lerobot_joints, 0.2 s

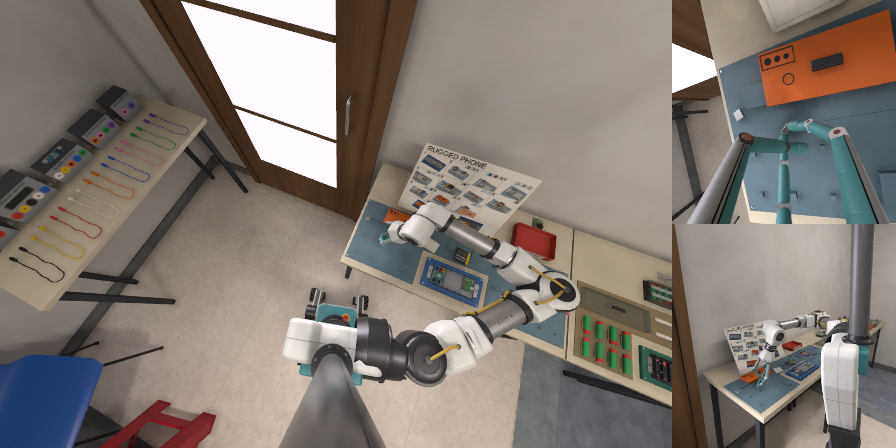R joints 95 64 -92 127 -104 71 34, 467 -155 25, 29 18 -94, -81 -48 -34, 27, tips 0 33 176, 11 7 201, -12 7 201. Torso joints 271. Base. Camera 124 0 947, 36 6 -93, 15 -99 -1
{"j1.pos": 94.6, "j2.pos": 64.0, "j3.pos": -92.1, "j4.pos": 127.0, "j5.pos": -103.6, "j6.pos": 71.1, "j7.pos": 34.3, "grip.pos": 15, "thumb_x.pos": 0.0, "thumb_y.pos": 33.4, "thumb_z.pos": 176.4, "index_x.pos": 10.9, "index_y.pos": 6.9, "index_z.pos": 201.2, "middle_x.pos": -11.5, "middle_y.pos": 6.6, "middle_z.pos": 201.2, "t1.pos": 271.1, "forward.pos": 0.0, "left.pos": 0.0, "turn_left.pos": 0.0}

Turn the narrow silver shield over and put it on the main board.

{"j1.pos": 94.5, "j2.pos": 65.5, "j3.pos": -91.0, "j4.pos": 124.6, "j5.pos": -94.8, "j6.pos": 68.8, "j7.pos": 12.1, "grip.pos": 14, "thumb_x.pos": 0.0, "thumb_y.pos": 33.5, "thumb_z.pos": 175.7, "index_x.pos": 8.9, "index_y.pos": 6.9, "index_z.pos": 201.2, "middle_x.pos": -9.5, "middle_y.pos": 6.6, "middle_z.pos": 201.2, "t1.pos": 271.1, "forward.pos": 0.0, "left.pos": -0.1, "turn_left.pos": 0.0}
